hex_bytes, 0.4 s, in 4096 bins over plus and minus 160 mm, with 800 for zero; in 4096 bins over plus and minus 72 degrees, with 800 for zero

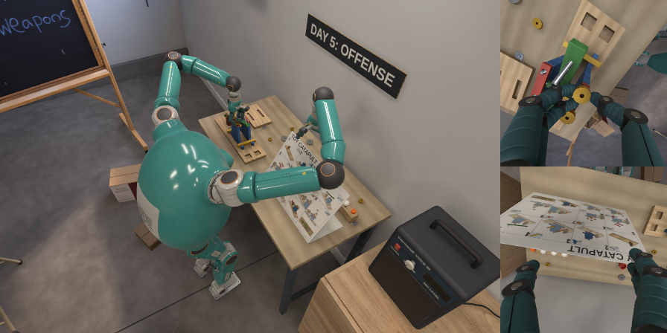R 254 865 887, 0 100 0, -64 0 77, 126, tips 0 -75 146, 12 74 147, -12 74 147. L -77 1025 1225, 2 100 3, -57 4 -82, 16, tips 0 17 145, 12 -19 146, -12 -14 145. Base. Camera 1204, 0 75 66, 100 1 0

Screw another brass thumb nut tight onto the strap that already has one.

80080080080080080000080080080080080080080080080081C8057FD7FA7E44C9D4A80086381780078D81B8007BE80D800800800
